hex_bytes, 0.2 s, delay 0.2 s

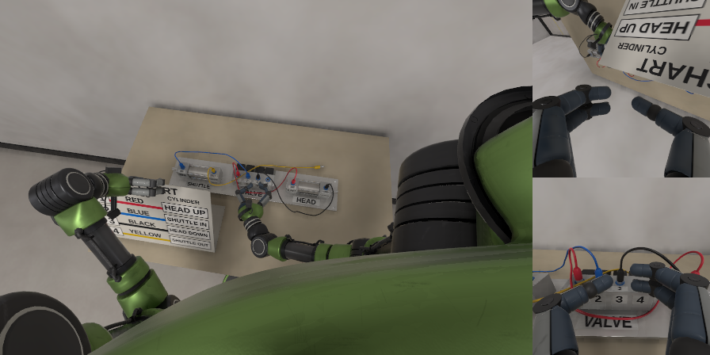R -37 863 349, 15 8 99, 98 -13 -14, 21, tips 0 -19 128, 12 19 131, -12 19 131. L -296 643 259, 66 69 30, -74 54 41, 25, tips 0 22 130, 12 -21 130, -12 -21 130. Base. Head -19 67. Camera 1822, 0 92 40, 100 0 0

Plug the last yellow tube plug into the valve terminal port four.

92B88E82396482973ECFE8008008008008008008008008007FE7FD802800800800CCB800800800800800800800800800800800800800800
